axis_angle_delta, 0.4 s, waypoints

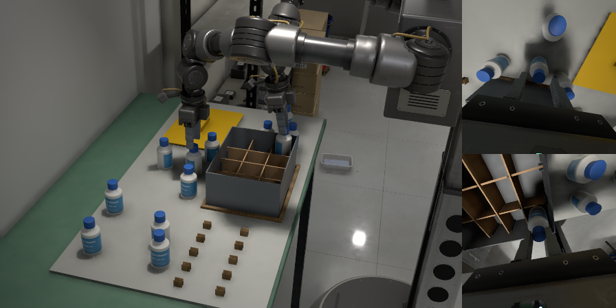R 400 80 1002, -21 0 -98, 2 -100 0, 26. L 644 168 965, 0 0 -100, 2 -100 0, 48. Base. Camera 140 1561 1824, 23 -82 -52, -96 -28 2

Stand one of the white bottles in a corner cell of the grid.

right position: -0.1 0.0 -4.8; rotation: 0.46 -0.29 -0.84 0.1; gripper: 1.7
left position: 0.0 0.0 -1.6; rotation: 0.11 -0.87 0.48 0.2
base: 0.0 0.0 0.0
